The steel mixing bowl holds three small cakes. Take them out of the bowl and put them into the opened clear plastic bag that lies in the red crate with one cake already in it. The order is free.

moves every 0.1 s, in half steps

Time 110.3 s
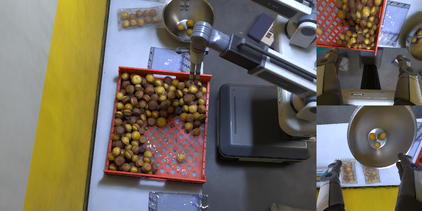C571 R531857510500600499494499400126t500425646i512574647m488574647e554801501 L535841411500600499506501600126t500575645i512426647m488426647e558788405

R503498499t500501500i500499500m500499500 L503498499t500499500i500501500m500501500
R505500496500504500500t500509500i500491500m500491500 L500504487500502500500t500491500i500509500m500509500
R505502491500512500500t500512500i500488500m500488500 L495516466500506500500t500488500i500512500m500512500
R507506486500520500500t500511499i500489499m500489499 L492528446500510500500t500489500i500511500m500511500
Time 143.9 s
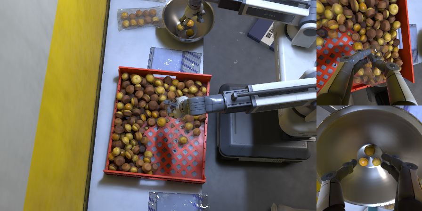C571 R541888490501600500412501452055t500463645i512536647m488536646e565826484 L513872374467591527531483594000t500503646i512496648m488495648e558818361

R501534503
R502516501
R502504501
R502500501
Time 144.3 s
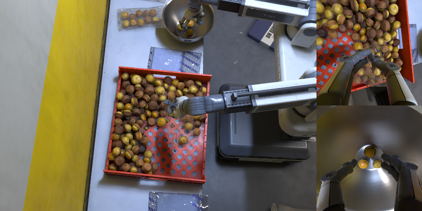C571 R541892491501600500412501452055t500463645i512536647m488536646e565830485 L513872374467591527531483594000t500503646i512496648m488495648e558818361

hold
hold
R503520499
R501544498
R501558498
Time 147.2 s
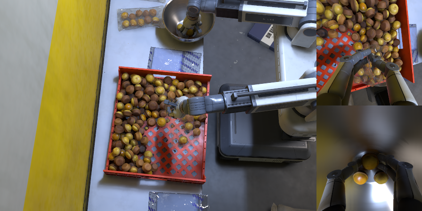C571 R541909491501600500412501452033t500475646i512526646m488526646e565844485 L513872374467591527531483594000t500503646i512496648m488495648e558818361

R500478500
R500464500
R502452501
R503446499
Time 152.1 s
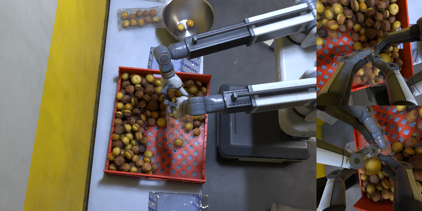C571 R520874381528579445413545519032t500476646i512525646m488526646e527826421 L513872373467591527531483594000t500503646i512496648m488495648e558818361

R506506489
hold
hold
R502498501
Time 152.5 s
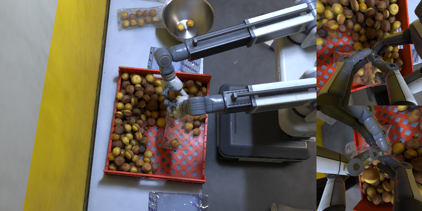C571 R521875379528579445413545519032t500476646i512525646m488526646e527827420 L513872373467591527531483594000t500503646i512496648m488495648e558818361

hold
hold
hold
hold
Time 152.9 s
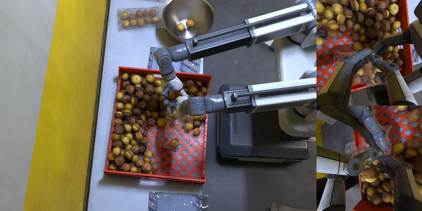C571 R521875379528579445413545519032t500476645i512525646m488526646e527827420 L513872373467591527531483594000t500503646i512496648m488495648e558818361

hold
hold
hold
hold
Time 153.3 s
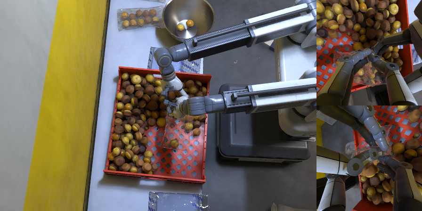C571 R521875379528579445413545519032t500476645i512525646m488526646e527827420 L513872373467591527531483594000t500503646i512496648m488495648e558818361

hold
hold
hold
hold
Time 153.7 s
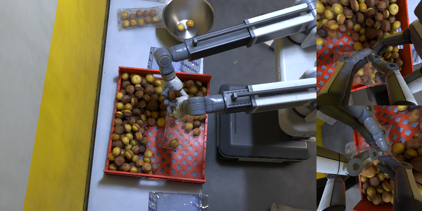C571 R521875379528579445413545519032t500476645i512525646m488526646e527827420 L513872373467591527531483594000t500503646i512496648m488495648e558818361

hold
hold
hold
hold
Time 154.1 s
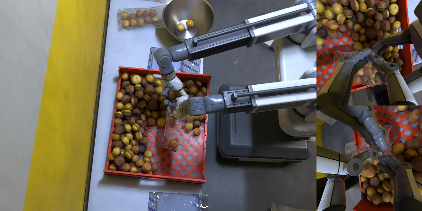C571 R521875379528579445413545519032t500476645i512525646m488526646e527827420 L513872373467591527531483594000t500503646i512496648m488495648e558818361

hold
hold
hold
hold
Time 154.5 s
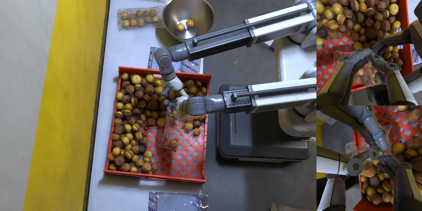C571 R521875379528579445413545519032t500476645i512525646m488526646e527827420 L513872373467591527531483594000t500503646i512496648m488495648e558818361

hold
hold
hold
hold
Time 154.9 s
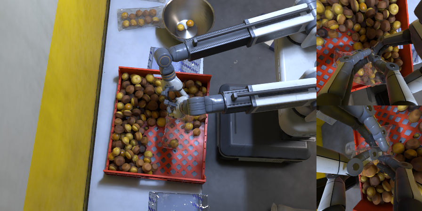C571 R521875379528579445413545519032t500476645i512525646m488526646e527827420 L513872373467591527531483594000t500503646i512496648m488495648e558818361

hold
hold
hold
hold
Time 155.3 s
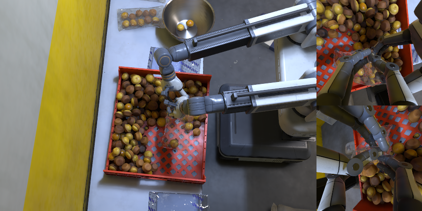C571 R521875379528579445413545519032t500476645i512525646m488526646e527827420 L513872373467591527531483594000t500503646i512496648m488495648e558818361

hold
hold
hold
hold
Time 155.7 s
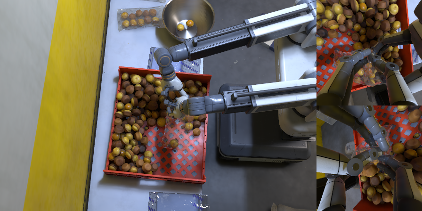C571 R521875379528579445413545519032t500476645i512525646m488526646e527827420 L513872373467591527531483594000t500503646i512496648m488495648e558818361

hold
hold
hold
hold
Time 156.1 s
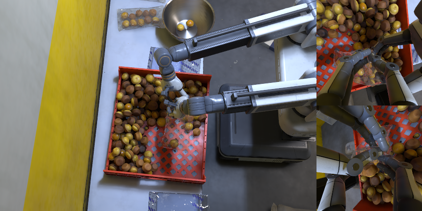C571 R521875379528579445413545519032t500476645i512525646m488526646e527827420 L513872373467591527531483594000t500503646i512496648m488495648e558818361

hold
hold
hold
hold
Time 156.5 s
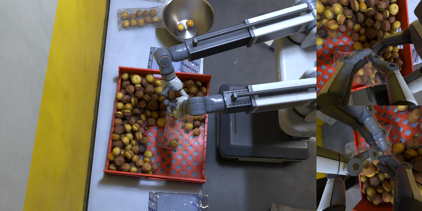C571 R521875379528579445413545519032t500476645i512525646m488526646e527827420 L513872373467591527531483594000t500503646i512496648m488495648e558818361

hold
hold
hold
hold
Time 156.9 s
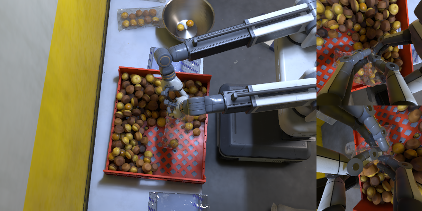C571 R521875379528579445413545519032t500476645i512525646m488526646e527827420 L513872373467591527531483594000t500503646i512496648m488495648e558818361

hold
hold
hold
hold
